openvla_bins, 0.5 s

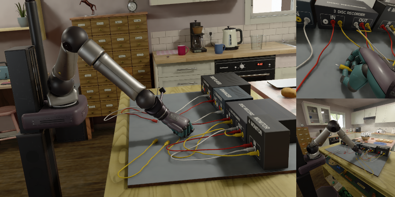R 149 153 1368, 25 75 62, 90 5 -43, 0, tips 18 35 105, 19 55 107, 7 44 67, -10 40 60, -21 40 54. Base. Camera 547, -8 -96 -28

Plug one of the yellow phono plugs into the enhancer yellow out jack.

134 88 136 132 144 140 1 127 121 132 127 134 132 128 129 125 127 129 126 128 129 126 128 128 128
